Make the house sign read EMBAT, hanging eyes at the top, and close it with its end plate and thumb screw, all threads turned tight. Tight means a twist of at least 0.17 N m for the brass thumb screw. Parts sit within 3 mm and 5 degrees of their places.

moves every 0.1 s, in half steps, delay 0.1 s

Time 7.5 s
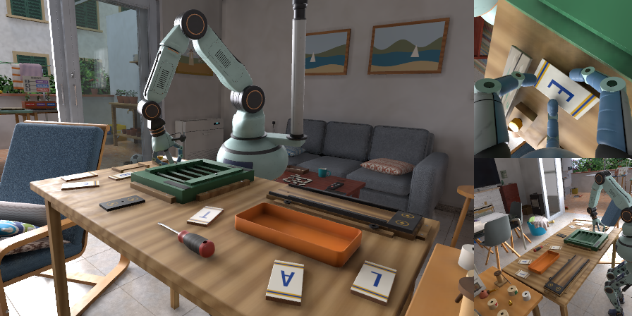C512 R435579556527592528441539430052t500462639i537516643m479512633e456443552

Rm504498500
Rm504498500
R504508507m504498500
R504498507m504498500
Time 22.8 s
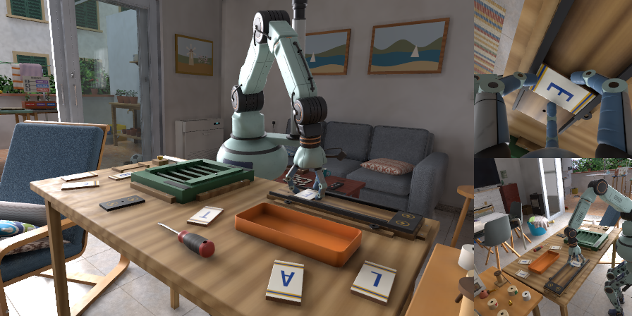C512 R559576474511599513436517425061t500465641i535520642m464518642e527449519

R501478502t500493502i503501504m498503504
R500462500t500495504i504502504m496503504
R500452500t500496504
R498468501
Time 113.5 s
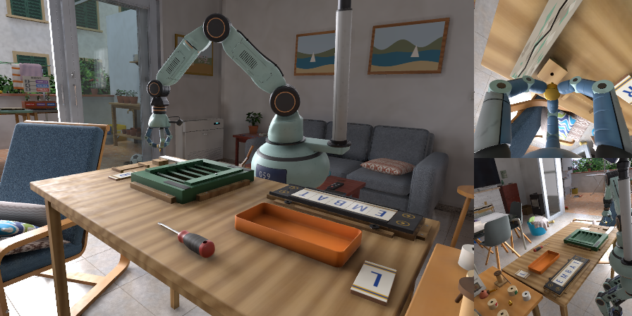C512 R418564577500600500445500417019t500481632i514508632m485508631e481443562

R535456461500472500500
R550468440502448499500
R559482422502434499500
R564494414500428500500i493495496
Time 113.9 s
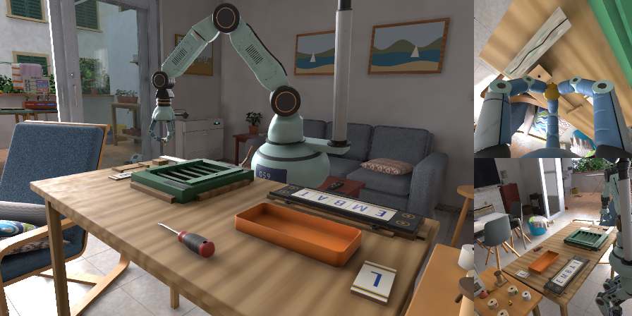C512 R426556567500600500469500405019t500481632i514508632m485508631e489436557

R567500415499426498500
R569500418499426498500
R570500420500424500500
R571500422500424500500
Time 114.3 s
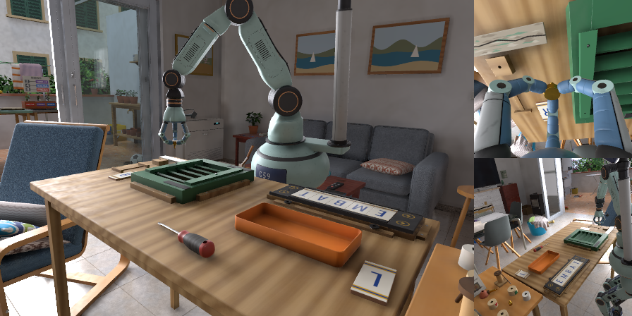C512 R441556549500600500525500403019t500481632i515508632m485508631e500429549

R574500422499426498500
R575500424499426498500
R575500428499426498500
R578500432499426498500
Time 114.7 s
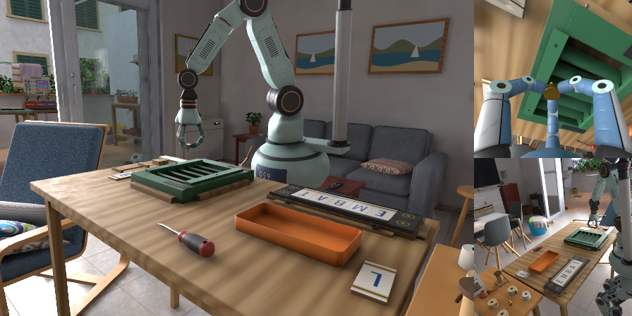C512 R458556532500600500574501432019t500481632i515508632m485508631e510425544

R580500432499426498500
R581500434499426498500
R584500437499426498500
R586500438500426500500
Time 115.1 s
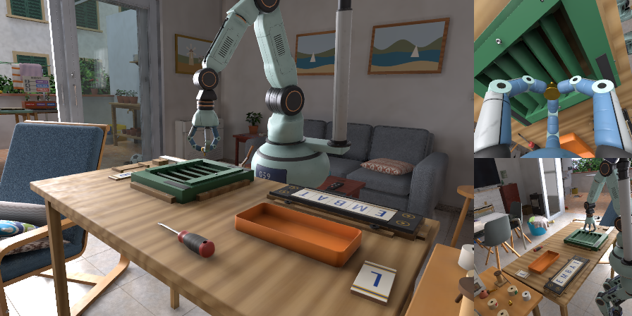C512 R475556517500600500598500483019t500481632i515508632m485508631e519422541

R588500441499426498500i492495495m507495496
R588500444499426498500
R589500446499426498500
R590500448499428498500
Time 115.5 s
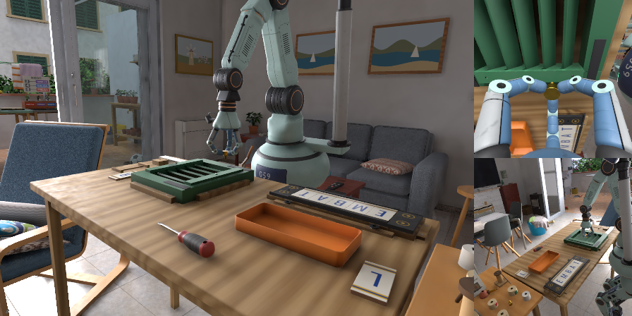C512 R495556505499600501592500539019t500481632i515508632m485508632e527420539

R593500448499426498500
R597500451499426498500
R598500452499426498500
R599500454499426498500
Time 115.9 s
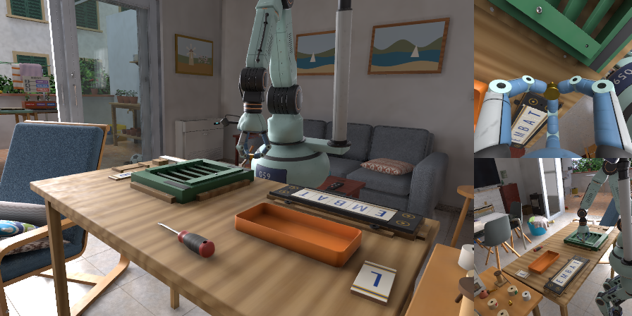C512 R516556494499600501556500583019t500481632i515508632m485508632e533419538

R598502457499426498500
R595510459499432498500
R578536462499448498500
R556560469500470496500
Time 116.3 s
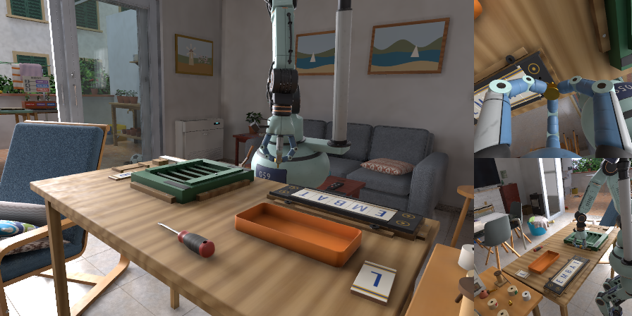C512 R537557485498600500506500600019t500481632i515508632m485508632e537420533

R535564477500486496500
R516554485
R507530493
R502510499
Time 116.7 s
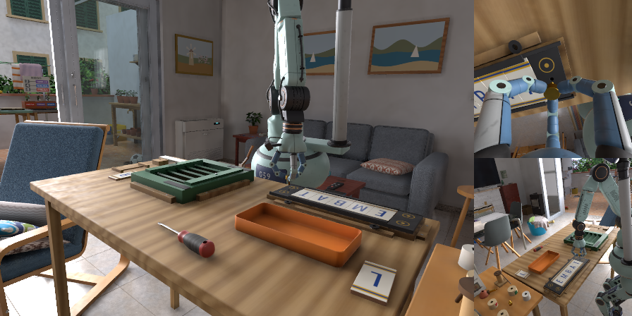C512 R544570481500600500496500600019t500481632i515508632m485508632e538427516

hold
hold
hold
hold
R499506498500502500500
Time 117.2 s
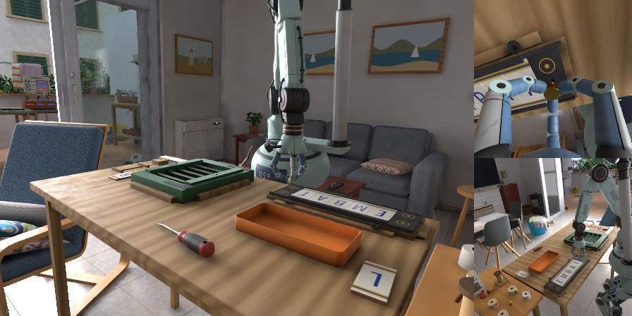C512 R544570481500600500497500600019t500481632i515508632m485508632e538427516

R496512498501504502500
R497510499
R503506501500502500500
R504506502
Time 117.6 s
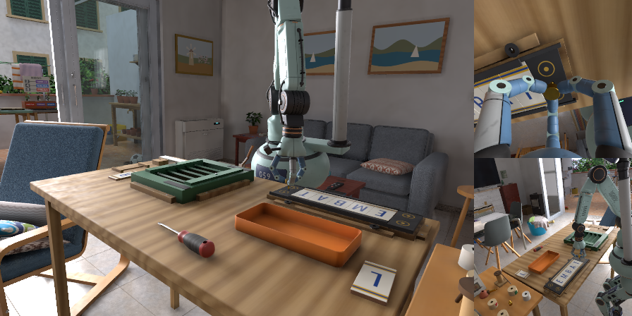C512 R544572481500600500499500600019t500481632i515508632m485508632e538429514

R504506502
R501508502
R498508501
hold
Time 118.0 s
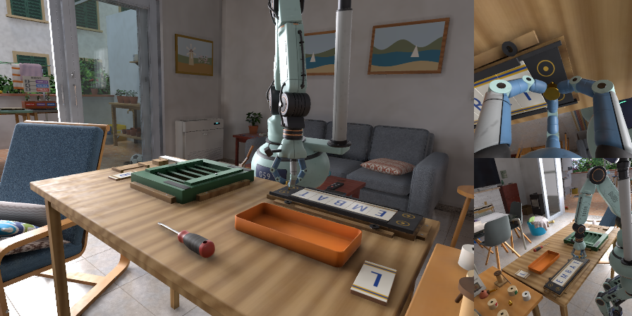C512 R544574482500600500499500600019t500481632i515508632m485508632e538429513

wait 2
R498502501
R498504504
R499506503
R500506500
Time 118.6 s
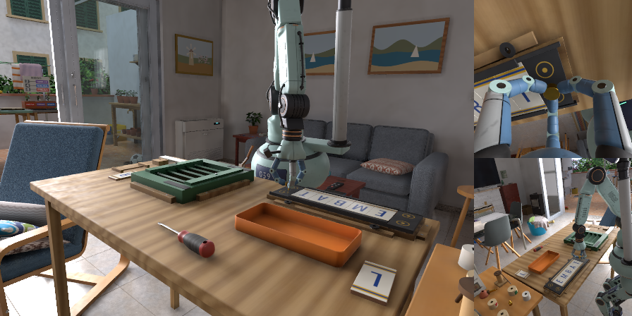C512 R544575482500600500499500600019t500481632i515508632m485508632e538430512

R500504500
R498502501500508500500
R498502501500550500500
R500502500500594500500
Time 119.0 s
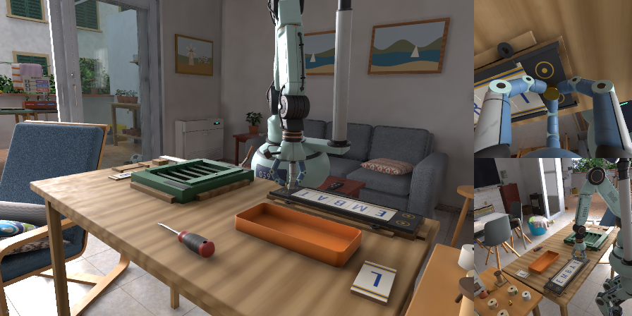C512 R544575482500600500501500600019t500480632i514507632m485508632e538430511

R497502499500614500500
R497502499500618500500
R497502499500622500500
R498502501500622500500t500505498i494495496m508494495
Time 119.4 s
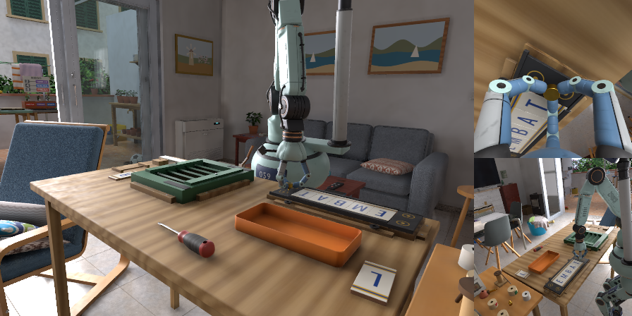C512 R544575482500600500571500570019t500481631i514508632m484508632e538430511

R497502502500620500500
R497502502499618498500
R497502502499620498500
R497502502502620499500
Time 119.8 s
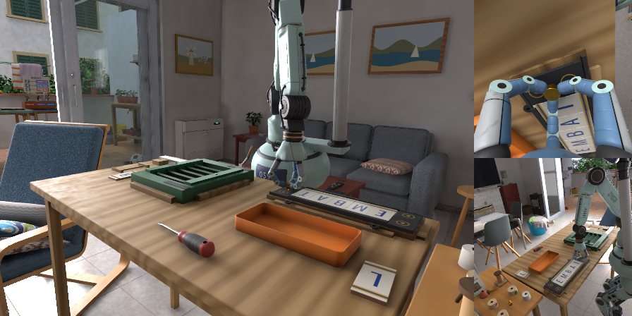C512 R544575482500600499597500477019t500481632i514508632m485509632e538430511

R497502502502620499500
R498502504500620500500
R496502505500622500500
R496502505499620498500
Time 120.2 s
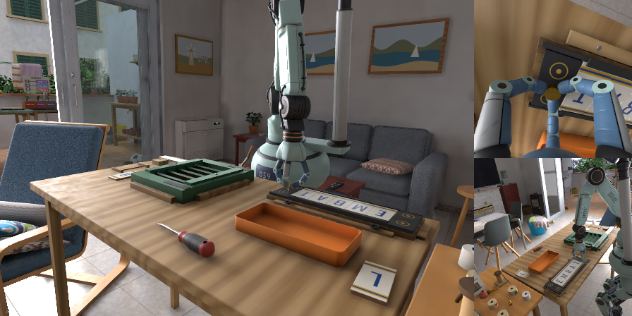C512 R544575481499600500552500414019t500482632i515508632m485509632e538431511

R499502506499620498500
R499502506502620499500
R499502506502620499500
R499500506500620500500
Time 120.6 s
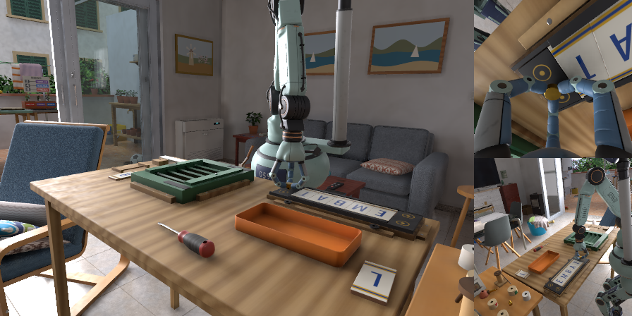C512 R544576481500600500465500406019t500481632i515508632m486509632e538431511

R499500506500618500500
R500502504499618498500
R500502504500620500500
R500500504500620500500
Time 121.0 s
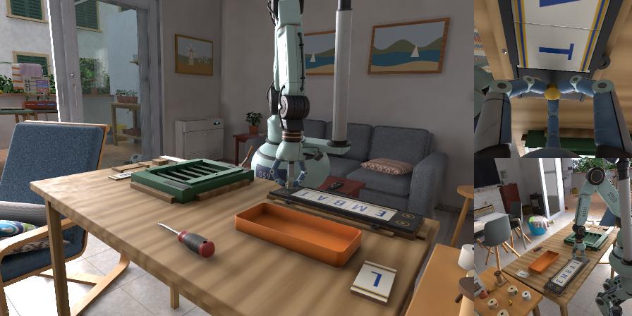C512 R544576482500600500405500469019t500481632i516508632m486509632e538431511

R502500503500620500500
R501502502500620500500
R501502502500620500500
R501500502500612500500
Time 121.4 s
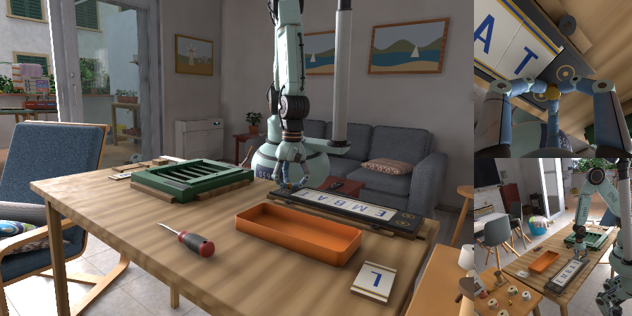C512 R544576482500600500416500555019t500481632i516507632m486508632e538431511

R500500500500570500500
R500500500500524500500
hold
hold
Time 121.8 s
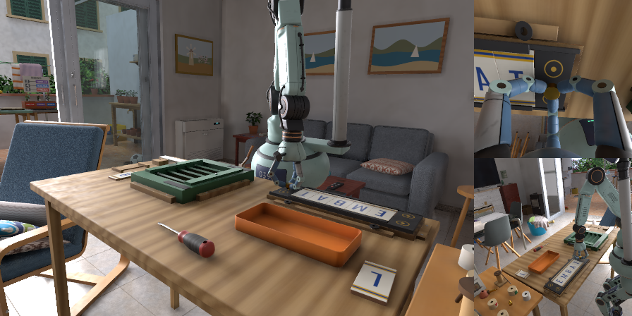C512 R544576482500600500457500590019t500480632i515507632m486508632e538431511

Rt500503499i496498498m503497498
Rt500500499i499500500m501500500
Rt500498500i502501500m498501500
Rt500496500i504502500m497502500
Rt500496500m496502500
hold
Rt500499500i502502500m497502500
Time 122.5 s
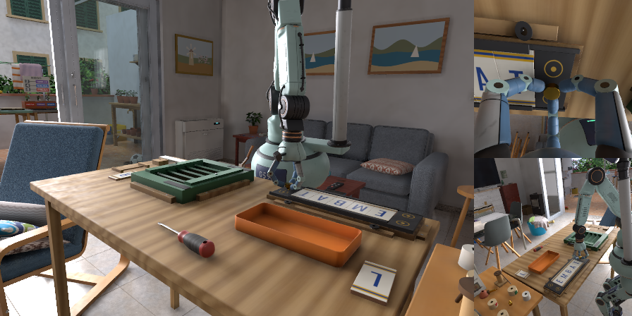C512 R544576482500600500457500590027t500476632i518509632m483510632e538430511

Rt500501500i502502500
R500500500500474500500i501502500
R500500500500430500500
R500500500500400500500
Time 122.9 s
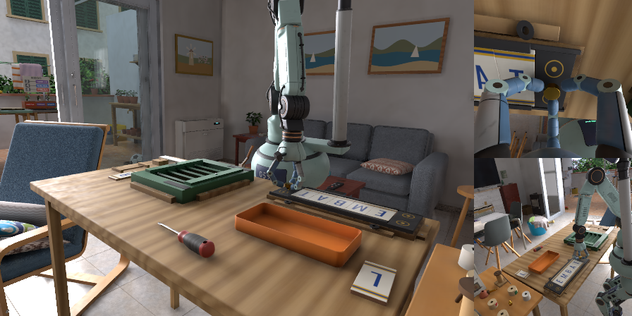C512 R544576482500600500450500586031t500476632i521511632m480512632e538431511

R500500500500390500500i500501500
R500500500500388500500
R500500500500388500500
R500500500500388500500
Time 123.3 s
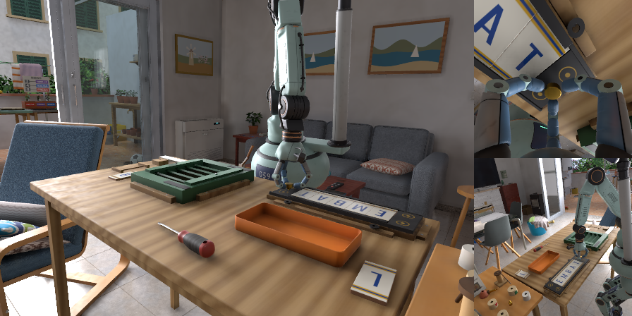C512 R544576482500600500403500524031t500476632i520512632m480512632e538430511

R500500500500388500500
R500500500500390500500
R499500498500390500500
R499500498500388500500
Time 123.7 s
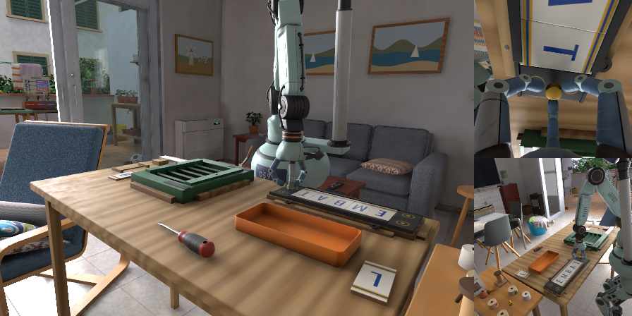C512 R544576482500600500418500443031t500476632i520512632m480512632e538430511

R500500500500388500500
R500500500500390500500
R500500500501388502500
R500500500501386502500
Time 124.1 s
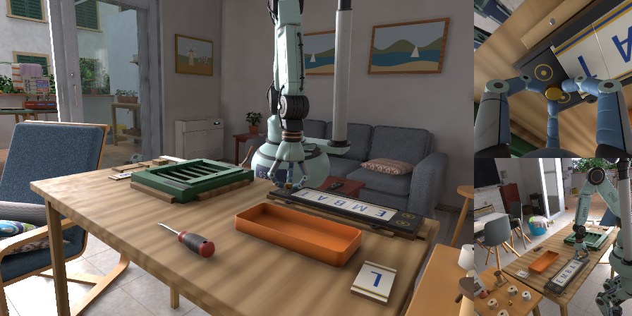C512 R544575482500600500488500401031t500476632i520512632m480512632e538430511

R500500500500388500500
R500498500500388500500
R500498500500388500500
R500500500500388500500
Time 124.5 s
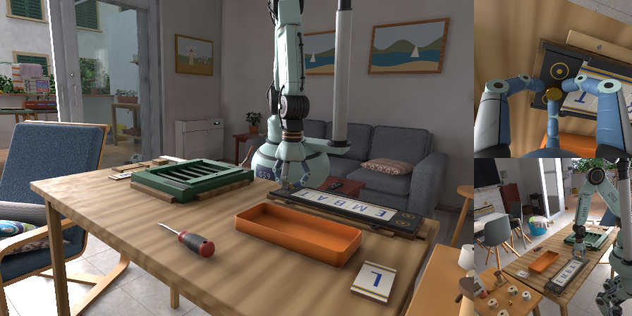C512 R544575482500600500567500426031t500476632i520512632m480512632e538430511

R500500500500388500500
R500500500500388500500
R500500500500388500500
R500500500498388501500
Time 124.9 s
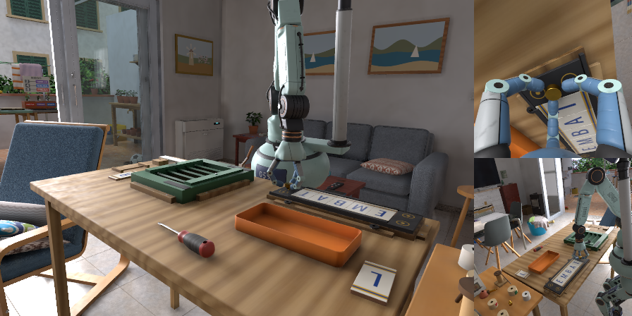C512 R544575482500600500600500501031t500476632i520512632m480512632e538430511

R500500500498390501500
R502498499500388500500
R501498497500388500500
R499500498500388500500t500505500i496498500m504498500
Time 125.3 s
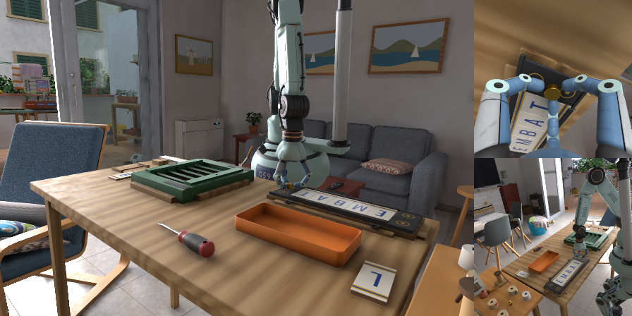C512 R544575482500600500565500576031t500476632i520512632m480512632e538430511

R500500500501388502500
R500500500500414500500i496498500m504498500
R500500500500460500500t500503500i496497500m504498500
Rt500503500i496497500m500500501
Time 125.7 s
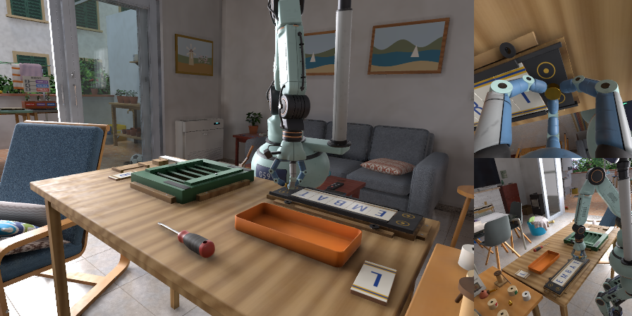C512 R544575481500600500490500599023t500481632i517510632m483510632e538430511

Rt500499500i500499500
Rt500501498i497498497m504498497
R500500500500524500500t500503497i494497496m507496495
R500500500500568500500
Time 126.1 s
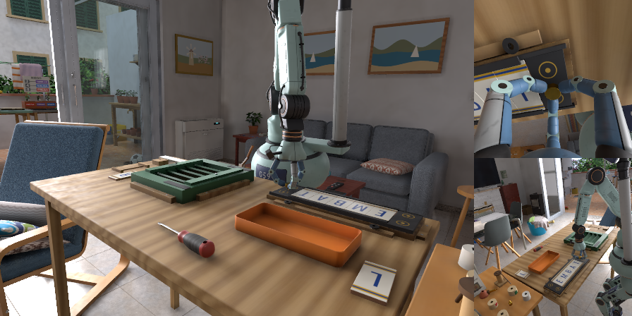C512 R544575481500600500489500599022t500481633i516509633m483510633e538430511

R500500500500600500500t500504498m507496496
R500500500500608500500i494497496m507495496
R500500500500610500500t500505498i493497496
R500500500500610500500i492497495m508494495
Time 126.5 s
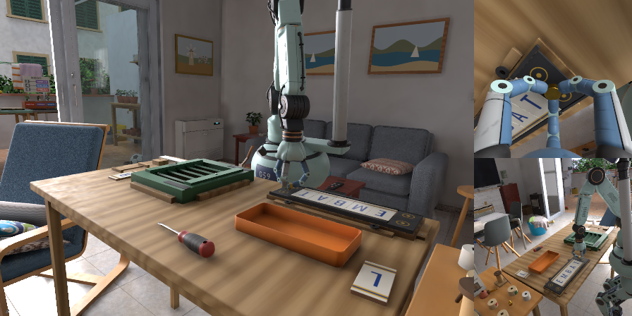C512 R544575482500600500552500586020t500482632i515508632m484510632e538430511

R500500500500610500500i491496495
R500500500500610500500t500505497m508493494
R499500498500612500500
R499500498500610500500
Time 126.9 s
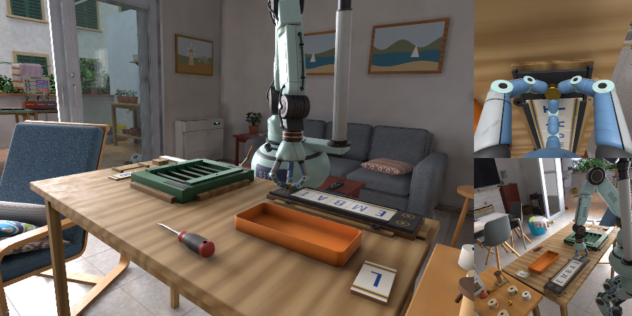C512 R544575482500600500598500519019t500482632i515508632m484510632e538430511

R499500498500610500500
R499500498500610500500
R499500498500610500500
R497500499499610498500
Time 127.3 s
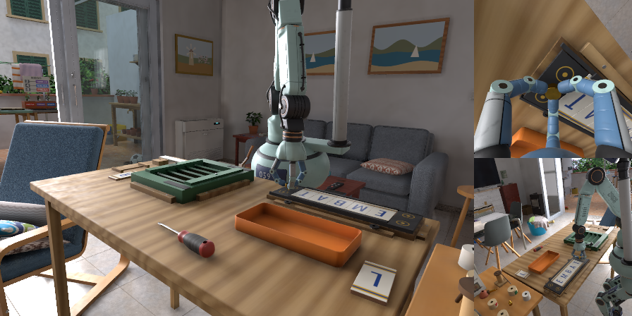C512 R544575482500600500580500440019t500482632i515508632m485509632e538430511

R497500499499610498500
R497500499500610500500i490497495
R497500499500610500500
R498500501500610500500
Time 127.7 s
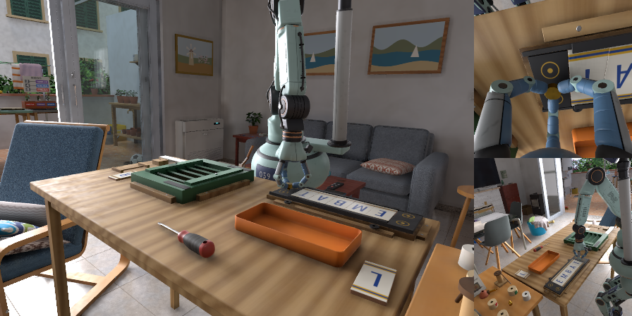C512 R544575481500600500508500400019t500482632i516508632m485509632e538430511

R498500501500610500500
R498500501500610500500
R498500501500610500500
R498500501499610498500
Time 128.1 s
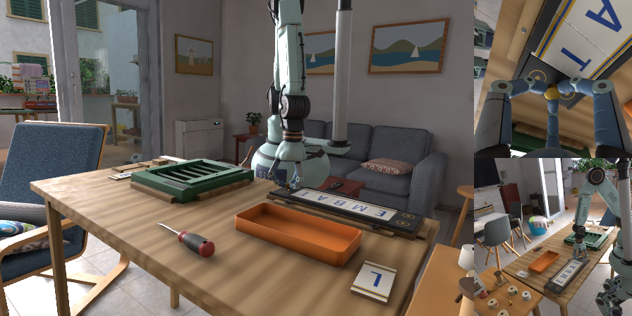C512 R544575481500600500432500427019t500482632i515508632m485509632e538430511

R498500501499612498500
R498500501500612500500
R498500501500610500500
R500500500500610500500
